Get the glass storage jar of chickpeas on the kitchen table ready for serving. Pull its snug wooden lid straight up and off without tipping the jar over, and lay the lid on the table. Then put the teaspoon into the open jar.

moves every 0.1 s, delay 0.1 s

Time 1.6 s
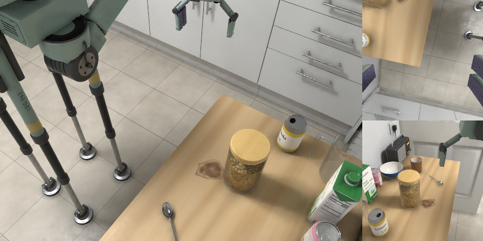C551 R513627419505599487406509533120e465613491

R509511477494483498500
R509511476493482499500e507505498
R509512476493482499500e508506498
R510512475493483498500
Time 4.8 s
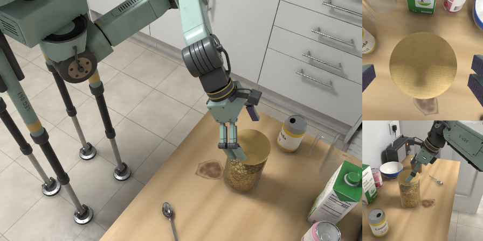C551 R539665363549584476455500410120e493622466

R504509498
hold
hold
R500500500500501500466
hold
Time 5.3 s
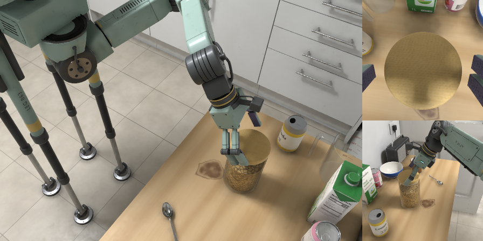C551 R540667362549583475455500411120e494623466

hold
hold
hold
hold
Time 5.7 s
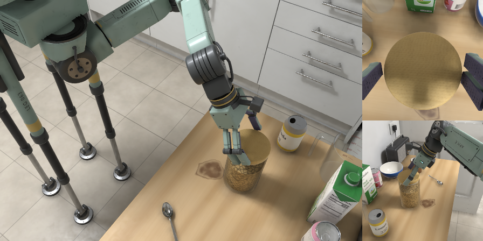C551 R540667362549583475455500411098e494624466

R500500501
hold
hold
hold
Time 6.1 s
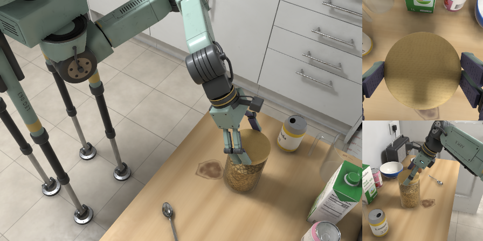C551 R540667362549583475455500411097e494624466

hold
R500497501
R500494501
R500489500
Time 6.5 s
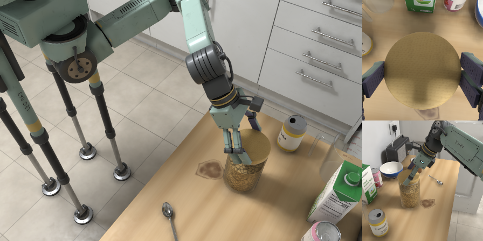C551 R540666362549583475455500411097e494623466

R500487500
R500487500
R500488500
R500493500
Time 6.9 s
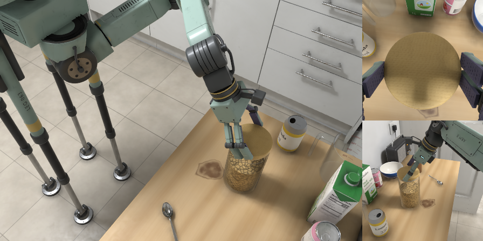C551 R540660362549583475455500411097e493621466

hold
hold
R496500492
R492500483500502500500
